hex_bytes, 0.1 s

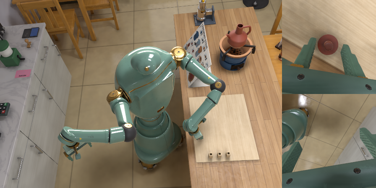R -492 1389 553, 0 100 0, -78 0 -62, 110. L 182 1759 787, 33 94 12, 35 0 -94, 48. Base. Camera 1821, -10 84 54, 99 12 0

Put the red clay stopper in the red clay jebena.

8008008008008008000007F17FE82B800800800903800800800
